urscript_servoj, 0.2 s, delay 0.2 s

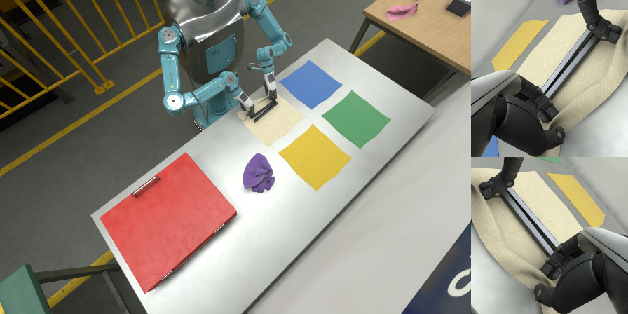R joints 82 36 -89 126 34 -81 77, 470 -77 14, 0 0 -100, 97 25 0, 16, tips 16 35 122, 21 63 124, 4 68 124. L joints 47 26 -51 127 18 -98 49, 468 84 14, 0 -1 -100, -98 21 0, 16, tips 16 -35 122, 21 -64 124, 4 -68 124. Torso joints 210. Base. Camera 1012 -526 1039, -33 21 -92, 61 79 -4
servoj([1.4314, 0.6340, -1.5575, 2.1909, 0.5931, -1.4137, 1.3503]) # right
rq_move(213) # right
set_thumb([0.016, 0.035, 0.122]) # right
set_index([0.021, 0.063, 0.124]) # right
set_middle([0.004, 0.068, 0.124]) # right
servoj([0.8122, 0.4527, -0.8904, 2.2100, 0.3222, -1.7038, 0.8579]) # left
rq_move(214) # left
set_thumb([0.016, -0.035, 0.122]) # left
set_index([0.021, -0.064, 0.124]) # left
set_middle([0.004, -0.068, 0.124]) # left
set_torso([0.210])
set_base([0.000, 0.000, 0.0000])

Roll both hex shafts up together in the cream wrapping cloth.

servoj([1.4308, 0.6290, -1.5573, 2.1785, 0.6009, -1.4108, 1.3446]) # right
rq_move(244) # right
set_thumb([0.017, 0.039, 0.122]) # right
set_index([0.020, 0.057, 0.123]) # right
set_middle([0.004, 0.063, 0.123]) # right
servoj([0.8157, 0.4474, -0.8914, 2.1987, 0.3259, -1.7048, 0.8542]) # left
rq_move(243) # left
set_thumb([0.016, -0.039, 0.121]) # left
set_index([0.020, -0.057, 0.123]) # left
set_middle([0.004, -0.063, 0.123]) # left
